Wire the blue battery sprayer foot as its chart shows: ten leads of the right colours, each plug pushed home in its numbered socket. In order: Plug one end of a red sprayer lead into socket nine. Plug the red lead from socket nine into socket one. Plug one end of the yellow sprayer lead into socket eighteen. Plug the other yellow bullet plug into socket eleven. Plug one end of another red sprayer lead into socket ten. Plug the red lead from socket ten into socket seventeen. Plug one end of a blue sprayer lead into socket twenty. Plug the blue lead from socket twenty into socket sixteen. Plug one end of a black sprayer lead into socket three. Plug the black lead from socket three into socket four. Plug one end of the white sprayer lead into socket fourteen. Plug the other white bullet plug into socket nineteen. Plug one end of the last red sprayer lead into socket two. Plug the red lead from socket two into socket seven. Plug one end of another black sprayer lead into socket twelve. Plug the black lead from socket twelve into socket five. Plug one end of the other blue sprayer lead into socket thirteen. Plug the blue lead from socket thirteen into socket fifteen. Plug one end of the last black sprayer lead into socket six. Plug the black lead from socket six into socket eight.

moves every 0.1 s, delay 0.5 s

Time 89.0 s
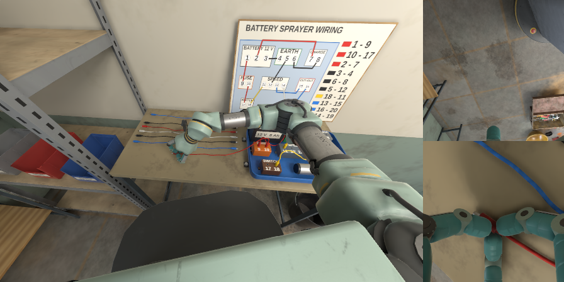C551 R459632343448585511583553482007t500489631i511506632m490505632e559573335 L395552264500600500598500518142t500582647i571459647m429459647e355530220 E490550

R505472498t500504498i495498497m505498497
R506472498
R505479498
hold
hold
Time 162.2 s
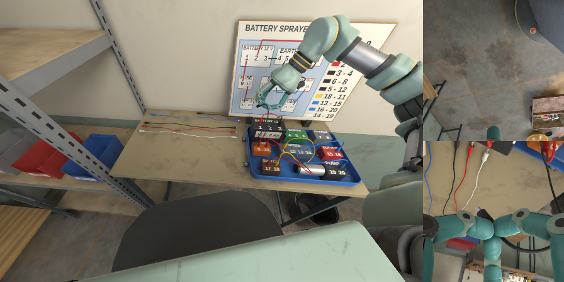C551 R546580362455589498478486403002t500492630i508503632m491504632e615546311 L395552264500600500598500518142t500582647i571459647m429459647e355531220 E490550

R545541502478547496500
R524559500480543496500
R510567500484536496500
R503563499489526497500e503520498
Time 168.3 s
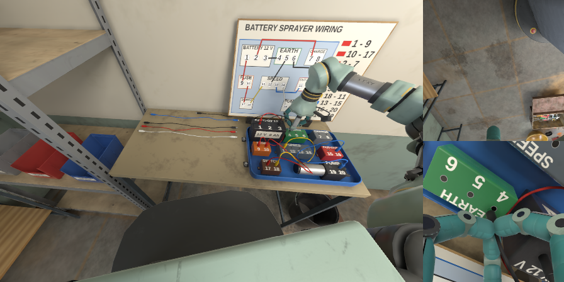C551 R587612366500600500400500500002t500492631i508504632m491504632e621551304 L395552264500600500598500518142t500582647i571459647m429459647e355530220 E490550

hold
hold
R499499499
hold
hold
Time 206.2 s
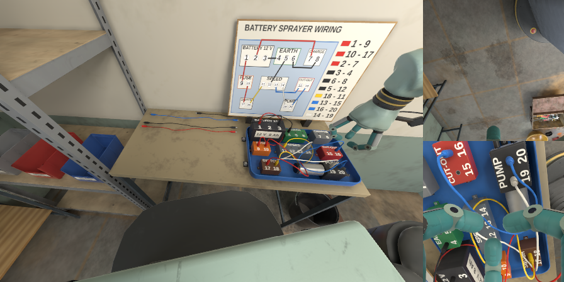C551 R606590329505600502421505438022t500481633i516509633m483509633e638550271 L395552265500600500598500518142t500582647i571459647m429459647e355530221 E490550

R423487537506508490500e428459562
R422490538506507491500e420464557
R422494538506507491500e415471551
R423502537506507491500e411482546
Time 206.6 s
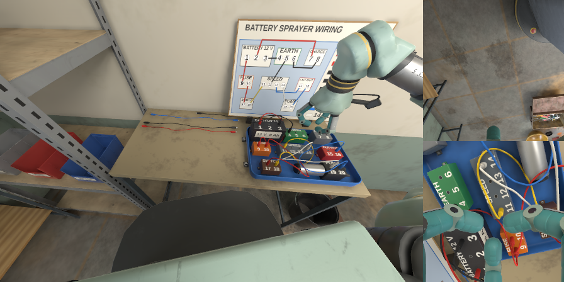C551 R582585341515599505418515445022t500481633i516509633m483509633e627546296 L395552265500600500598500517142t500582647i571459647m429459647e355530221 E490550

R425511536506507491500
R429526534506507491500e412506534
R435541531506506492500e416517528
R443554527507506492500
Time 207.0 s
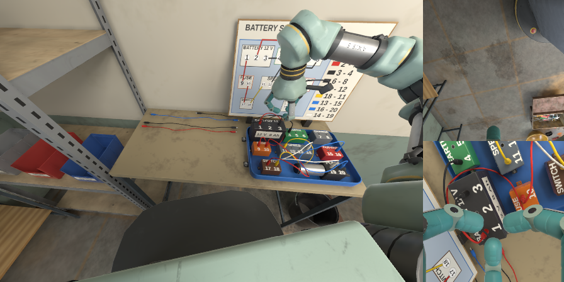C551 R558581353526596508416527453022t500481633i516509633m483509633e605533317 L395552264500600500598500518142t500582647i571459647m429459647e355530220 E490550

R452562523507506492500
R467566516507506492500
R481565509506505493500e457542508
R492557503505503496500e476535504
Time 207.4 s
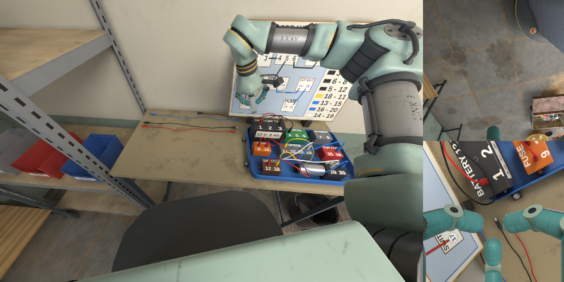C551 R535584365537592510416538462022t500481633i516509633m483509633e578528330 L395552264500600500598500518142t500582647i571459647m429459647e355530220 E490550

R499546500e486530503
R501529499
R501514499501500500500
R501504499
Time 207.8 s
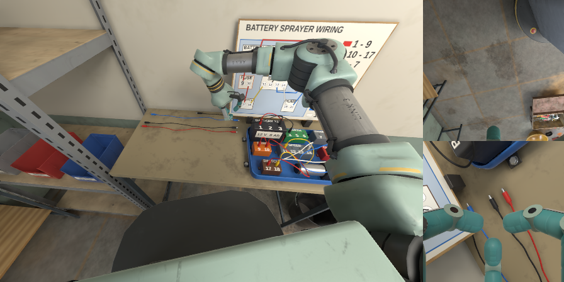C551 R518601373547587513418548471022t500481633i516509633m483509633e554538336 L395552264500600500598500518142t500582647i571459647m429459647e356530220 E490550

hold
hold
hold
hold
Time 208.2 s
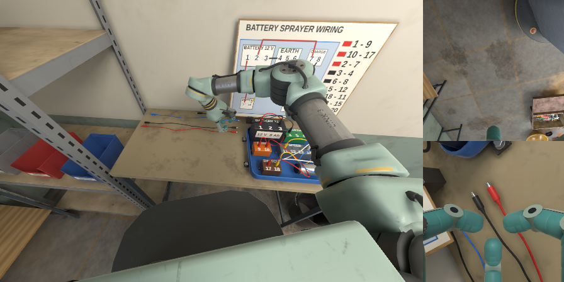C551 R516618374551585516419553475022t500481633i516509633m483509633e549548338 L395552264500600500598500517142t500582647i571459647m429459647e356530220 E490550

hold
R503499499
hold
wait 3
R511508501
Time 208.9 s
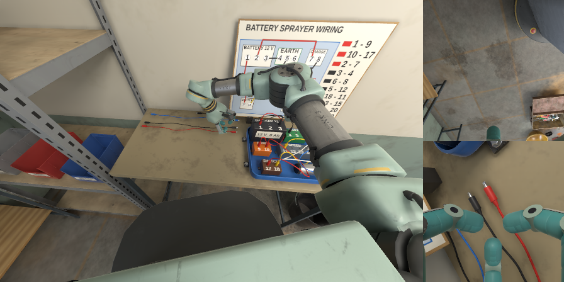C551 R516619374551585516419553475022t500481633i516509633m483509633e548549338 L395552264500600500598500518142t500582647i571459647m429459647e356530220 E490550

R519518504
R525525505
R523525505
R517520503
R510517501
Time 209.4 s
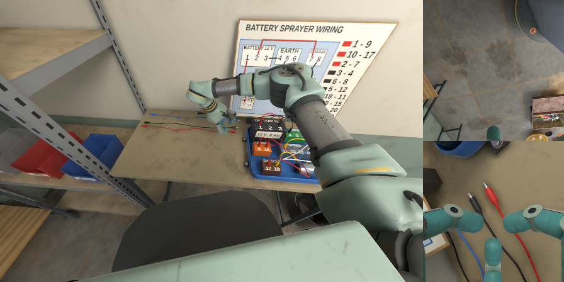C551 R516619374551585516419553475022t500481633i516509633m483509633e549549338 L395552264500600500598500518142t500582647i571459647m429459647e356530220 E490550

R505514500
R503513500
hold
R502504499
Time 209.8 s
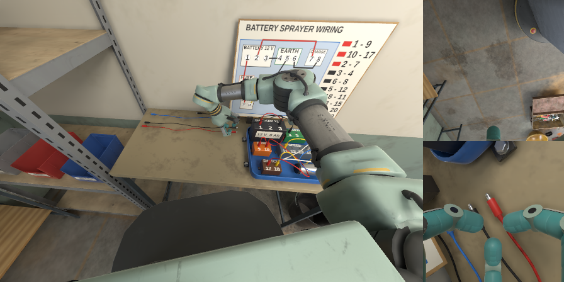C551 R522625376551585516419553475022t500481633i516509633m483509633e553553338 L395552264500600500598500518142t500582647i571459647m429459647e356530220 E490550

hold
Rt500504500i496498500m504498500
Rt500505500m505498500
Rt500505500i496498500
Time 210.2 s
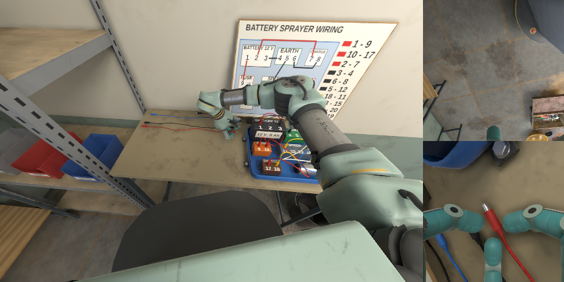C551 R524630376551585516419553475022t500481633i516509633m483509633e554557338 L395552264500600500598500518142t500582647i571459647m429459647e355530220 E490550

Rt500504500i496498500m505498500
Rt500504500i496498500m505498500
Rt500499500i496498500m505498500
Rt500500499i499500500m501500500
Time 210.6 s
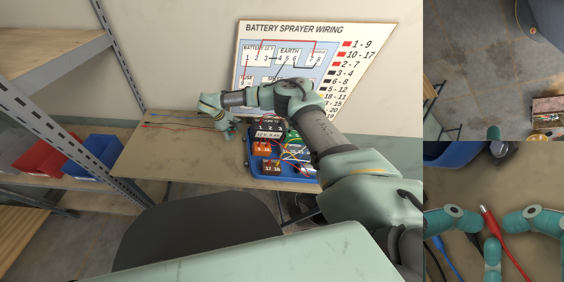C551 R525632376551585516419553475021t500481633i516509632m484508633e554557338 L395552264500600500598500518142t500582647i571459647m429459647e356530220 E490550

Rt500502498i496498497m504498497
Rt500505498i494498496m505498496
hold
Rt500503499
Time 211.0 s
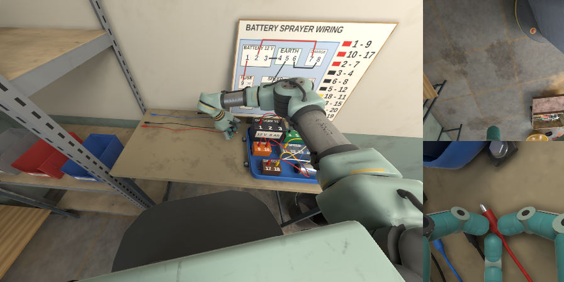C551 R525632376551585516419553475010t500487633i511506633m489506633e554558338 L395552264500600500598500518142t500582647i571459647m429459647e356530220 E490550

hold
hold
R501495500t500502499i493497495m507497495
R501489500
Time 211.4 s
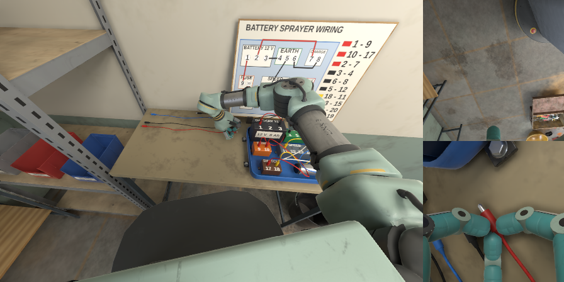C551 R525632376551585516419553475008t500488631i511505633m490505633e554558338 L395552264500600500598500518142t500582647i571459647m429459647e356530220 E490550

R501481500
R501476499500501500500t500502500i492497495
R501472499
R501472499
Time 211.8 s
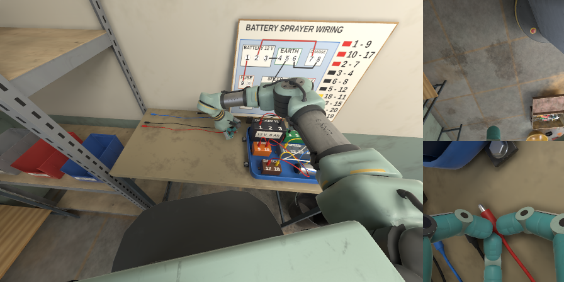C551 R525632376551585516419553475006t500490630i511506633m490505633e554558338 L395552264500600500598500518142t500582647i571459647m429459647e356530220 E490550

R502479499t500501500m506498496
Ri494497496
R502495499
hold
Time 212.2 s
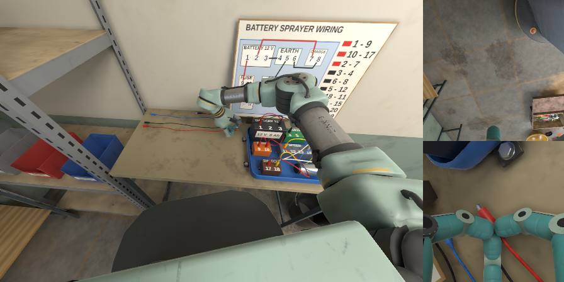C551 R525627376551585516419553475002t500492630i509504632m492503632e555555338 L395552264500600500598500518142t500582647i571459647m429459647e356530220 E490550

Rm507498496
hold
R501490499499499504500
R502475499496499510500i493498496
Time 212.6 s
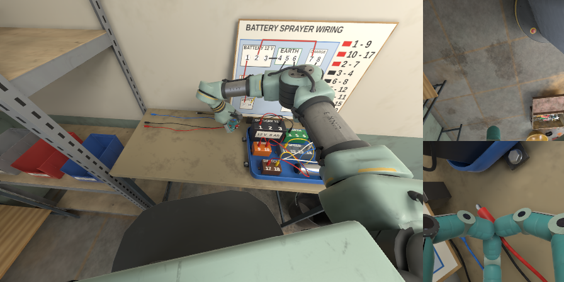C551 R525621376551585515419553476002t500492630i509504632m491503632e555550338 L395552264500600500598500518142t500582647i571459647m429459647e356530220 E490550

R503454499493498518500
R505435498489497526500t500502500
R512426490487496532500
R523425477486496536500
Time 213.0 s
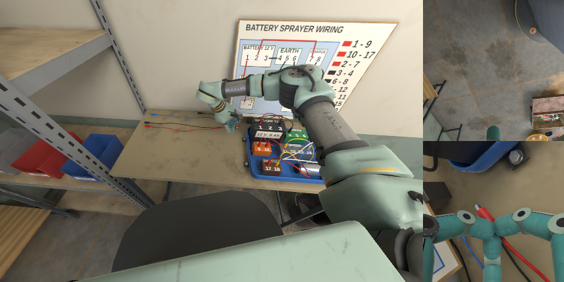C551 R525621376551585515419553476002t500492630i509504632m492503632e555549338 L395552264500600500598500518142t500582647i571459647m429459647e355530220 E490550

R538434465486495537500i493497496m507497496
R554447458487495538500
R569464465487495539500
R581481481487495539500
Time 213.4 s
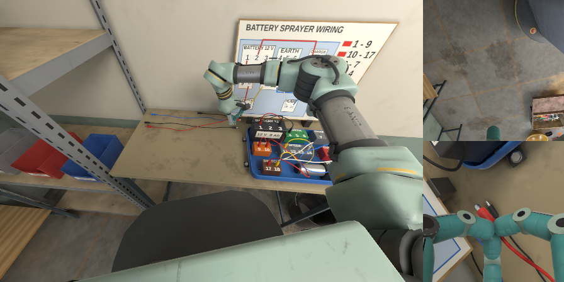C551 R525608376534594509411535470002t500492630i509504632m492503632e564544336 L395552264500600500598500518142t500582647i571459647m429459647e356530220 E490550

R578502498488496536500
R564524510490497530500
R542539512493498521500
R522543509496499512500
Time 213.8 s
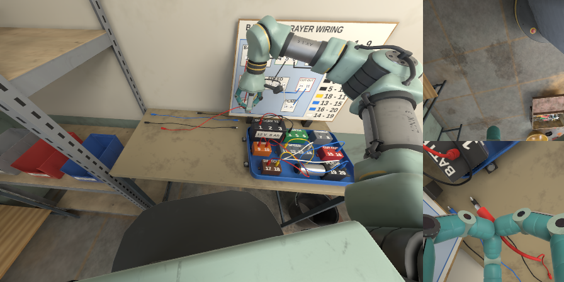C551 R535588366494600496407493463001t500492631i509504633m492503633e590539328 L395552264500600500598500518142t500582647i571459647m429459647e355530220 E490550

R509534504
R502520500
R501508498501500500500
hold
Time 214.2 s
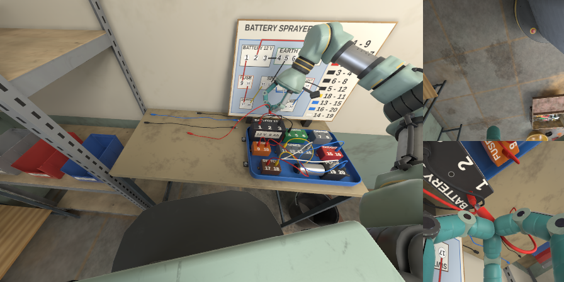C551 R556589365458589482419455463001t500492631i509504633m492503633e611547314 L395552264500600500598500518142t500582647i571459647m429459647e355530221 E490550

hold
hold
hold
hold
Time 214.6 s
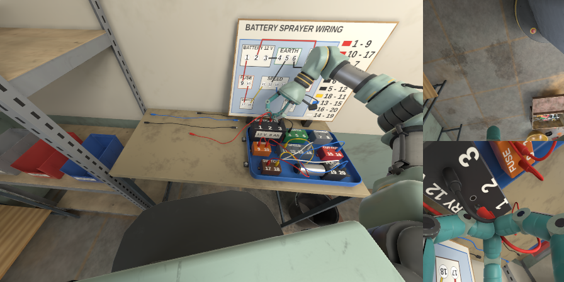C551 R560599366452585480423448464001t500492631i509504633m492503633e614554312 L395552264500600500598500518142t500582647i571459647m429459647e355530220 E490550

R499499499
R498499499
hold
hold
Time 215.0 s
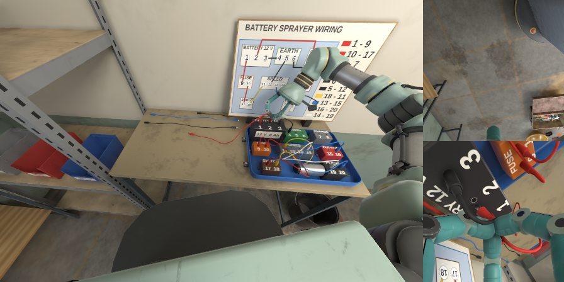C551 R560599366452586481423448463001t500492631i509504633m492503633e614554312 L395552264500600500598500518142t500582647i571459647m429459647e355530220 E490550

hold
hold
hold
R500501499t500503498i492496494m508497494
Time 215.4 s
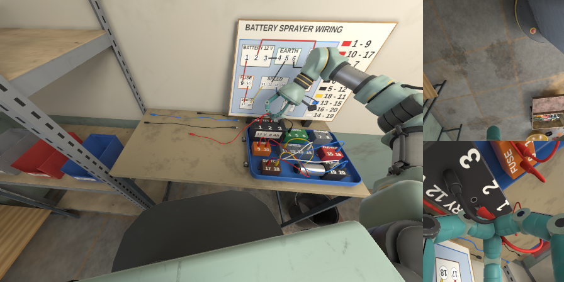C551 R560599366452586481423449463001t500492631i509504633m492503633e614554312 L395552264500600500598500518142t500582647i571459647m429459647e355530220 E490550

R500503499499500501500i491496494m509496494
R500505499
R500505499
R500505499
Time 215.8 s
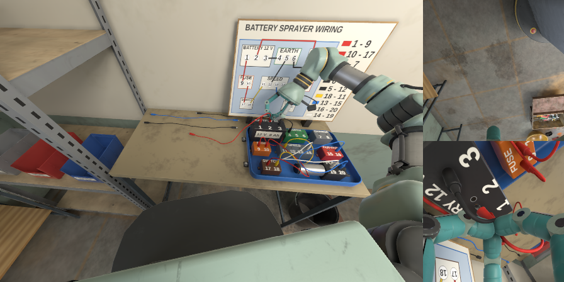C551 R559600366452586480423449463001t500492631i509504633m492503633e614554312 L395552264500600500598500518142t500582647i571459647m429459647e355530220 E490550

R500504499
R500503499
R501503499
R503502500
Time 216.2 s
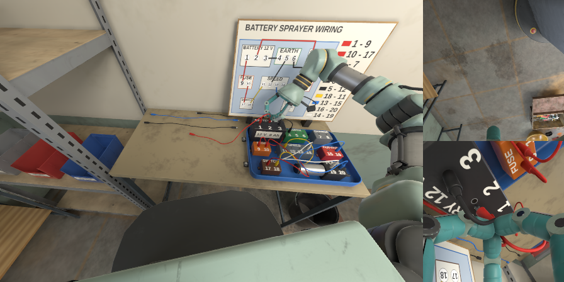C551 R559601366452585480423448464001t500493631i509503633m492503633e613555312 L395552264500600500598500518142t500582647i571459647m429459647e355530220 E490550

R504502500
R505502501
R506502501
R506502501500500499500
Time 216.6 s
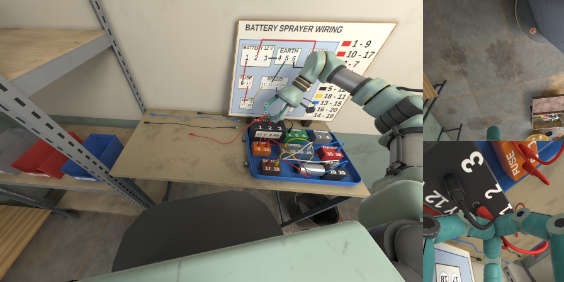C551 R559602366451585480423447464001t500493630i509504633m492503633e613556313 L395552264500600500598500518142t500582647i571459647m429459647e355530220 E490550

R506502501
R505502501502500496500
R504503500503500492500
R502502500505500487500
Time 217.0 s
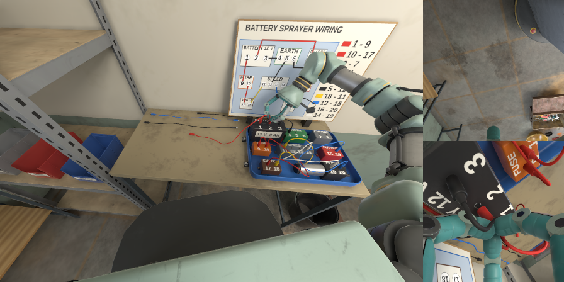C551 R560602367451585480423447463001t500493630i509504633m492503633e614556313 L395552264500600500598500518142t500582647i571459647m429459647e355530221 E490550

R501502499506500484500
R500502499508500482500
R500502498508500481500
R500502498509500480500
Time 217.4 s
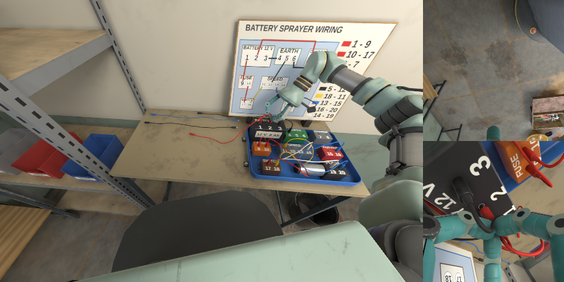C551 R561602367453586480423449463001t500493631i509504633m492503633e613555313 L395552264500600500598500518142t500582647i571459647m429459647e355530221 E490550

R500502498509500479500
R500503498509500478500
R500503498509500478500
R501503498507500484500
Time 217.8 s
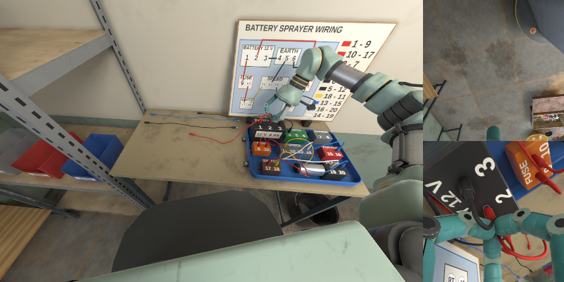C551 R562602367467593486416464460001t500493631i509504633m492503633e613553313 L395552264500600500598500518142t500582647i571459647m429459647e355530221 E490550

R501503499504500490500
R502503499
hold
hold
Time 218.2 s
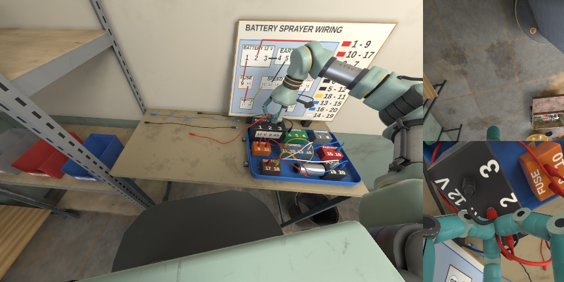C551 R562603367488599495410488458001t500493631i509504633m492503633e612550314 L395552265500600500598500518142t500582647i571459647m429459647e355530221 E490550

hold
R503503499t500507495i487494490m513494490
R504504499t500511493i482491485m518492485
R504505499t500511492i482491484
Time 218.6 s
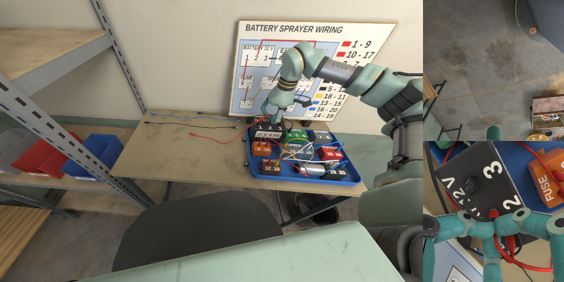C551 R562603367500600500410500457001t500492631i509504633m492503633e610547316 L395552265500600500598500518142t500582647i571459647m429459647e355530221 E490550

R504507499m518491484
R504509499
R504510499m519491484
R504511499
R504511499
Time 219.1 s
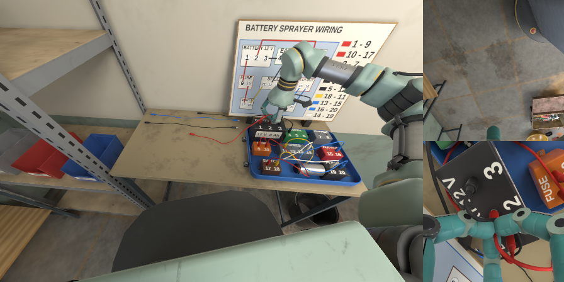C551 R562603367500600500410500457001t500493631i509504633m492503633e610547316 L395552265500600500598500518142t500582647i571459647m429459647e355530221 E490550

hold
R504508499
hold
hold
